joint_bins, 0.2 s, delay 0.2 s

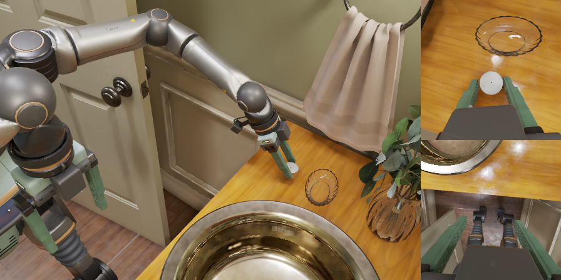R joints 115 0 -86 72 -67 101 -105, 408 50 297, 0 0 -100, 0 -100 0, 80. L joints 76 76 -93 79 -106 47 -148, 515 559 35, 46 18 -87, 35 -94 -1, 41. Torso joints 382. Camera 756 -77 779, -44 56 -71, 79 61 0

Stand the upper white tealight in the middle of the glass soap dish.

128 128 128 128 128 128 128 255 131 129 130 129 129 133 127 112 128
